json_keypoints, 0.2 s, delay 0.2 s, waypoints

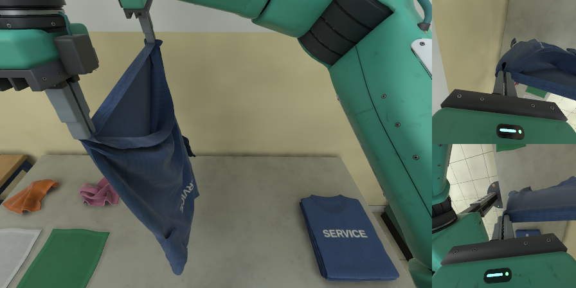R 340 187 1552, -18 0 -98, 98 0 -18, 2. L 723 182 1553, 24 0 -97, -97 0 -24, 4. Base. Head 0 46. Camera 138 1 1730, 69 0 -72, 0 -100 0
{"right": {"points": [361.4, 186.5, 1670.3, 329.4, 186.9, 1554.1, 351.3, 186.9, 1550.2]}, "left": {"points": [694.2, 181.8, 1669.9, 711.1, 181.7, 1550.5, 734.5, 181.6, 1556.2]}, "base": [0.0, 0.0, 0.000], "head": [-0.002, 0.799]}

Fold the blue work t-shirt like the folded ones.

{"right": {"points": [362.2, 188.4, 1670.2, 329.8, 188.9, 1554.2, 351.0, 189.0, 1550.2]}, "left": {"points": [694.4, 183.4, 1670.0, 711.7, 183.7, 1550.7, 733.9, 183.6, 1556.1]}, "base": [0.0, 109.3, 0.000]}
